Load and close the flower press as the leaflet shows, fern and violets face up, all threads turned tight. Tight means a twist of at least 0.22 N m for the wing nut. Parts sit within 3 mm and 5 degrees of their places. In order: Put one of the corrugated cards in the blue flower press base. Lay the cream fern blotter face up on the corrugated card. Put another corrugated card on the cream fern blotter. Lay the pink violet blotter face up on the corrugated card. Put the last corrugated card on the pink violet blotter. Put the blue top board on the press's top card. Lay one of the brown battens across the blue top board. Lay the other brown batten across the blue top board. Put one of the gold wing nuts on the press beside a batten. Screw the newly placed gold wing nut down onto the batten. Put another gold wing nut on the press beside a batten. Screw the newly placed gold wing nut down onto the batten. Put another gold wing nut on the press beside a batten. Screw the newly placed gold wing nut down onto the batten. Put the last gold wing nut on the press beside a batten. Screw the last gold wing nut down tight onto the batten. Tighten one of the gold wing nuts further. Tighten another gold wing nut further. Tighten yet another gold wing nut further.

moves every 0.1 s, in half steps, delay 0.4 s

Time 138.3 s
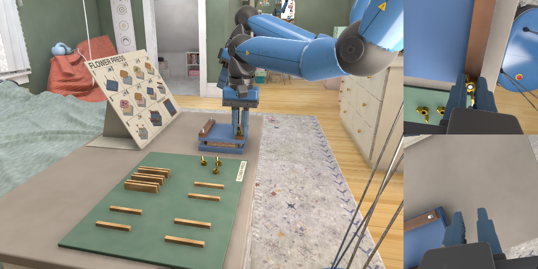C521 R515552502469594515544500590020e602520459 L525575447500600500589500454015e569511381

L500500500500602500500
L500500500500602500500
L500500500500600500500
L500500500500588500500
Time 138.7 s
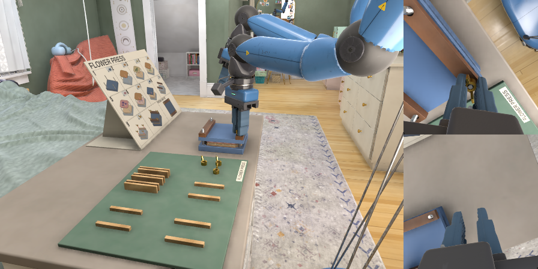C521 R515552502469594515544500590020e602520459 L525575447500600500530500405015e569511381

L500500500500572500500
L500500500500552500500
L500500500500534500500
L500500500500518500500
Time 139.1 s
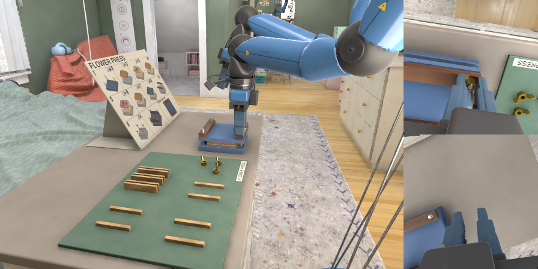C521 R515552502469594515544500590020e602520459 L525575447500600500458500409015e569511381

hold
hold
L500500500500500500516
hold
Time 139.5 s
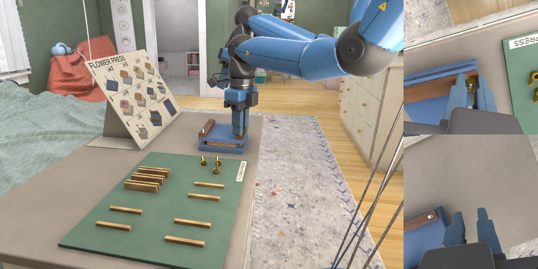C521 R515552502469594515544500590020e602520459 L525575447500600500434500425015e569511381

hold
hold
L500498500
L500488500
L500476500
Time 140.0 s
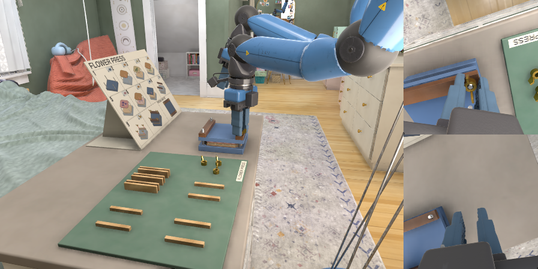C521 R515552502469594515544500590020e602520459 L525575447500600500433500426031e569511381

L500456500
L501436498500498500481
L499424497500496500500
L496424495500492500500
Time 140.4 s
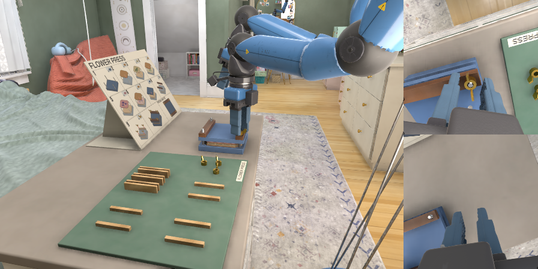C521 R515552502469594515544500590020e602520459 L525572448500600500433500426031e569511381

L486444488500484500500
L478472482502474501500
L473492479502468501500
L470500475502464501500
